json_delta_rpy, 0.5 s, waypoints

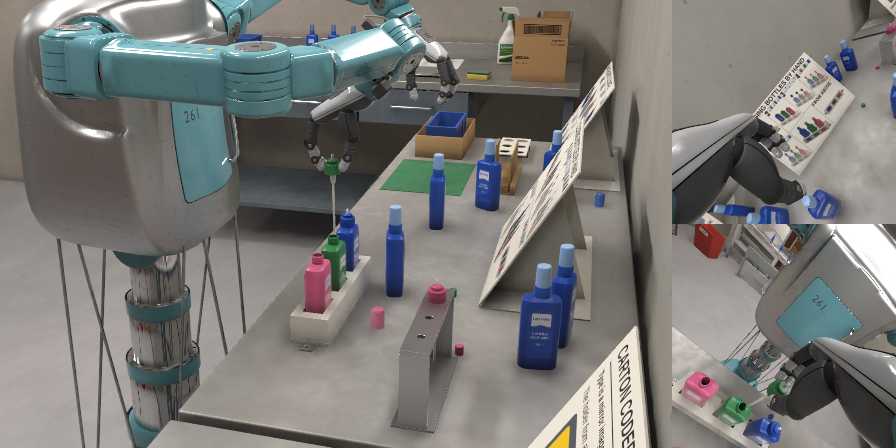R 373 -37 271, 0 1 -100, -100 7 0, 21, tips 15 30 124, 21 66 125, 4 66 125. L 454 382 309, 0 0 -100, -97 26 0, 48, tips 15 -15 124, 21 -78 125, 4 -78 125. Base. Camera 761 -1314 649, -27 90 -34, 96 29 -1

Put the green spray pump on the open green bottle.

{"right": {"position": {"x": 1.4, "y": -4.8, "z": -40.0}, "rotation": {"roll": -0.2, "pitch": 0.3, "yaw": -1.6}, "grip": 0.06, "thumb": {"thumb_x": 0.9, "thumb_y": 6.7, "thumb_z": -1.5}, "index": {"index_x": -0.3, "index_y": -4.6, "index_z": -1.0}, "middle": {"middle_x": 0.1, "middle_y": -2.6, "middle_z": -0.9}}, "left": {"position": {"x": 0.1, "y": 0.3, "z": -0.4}}}
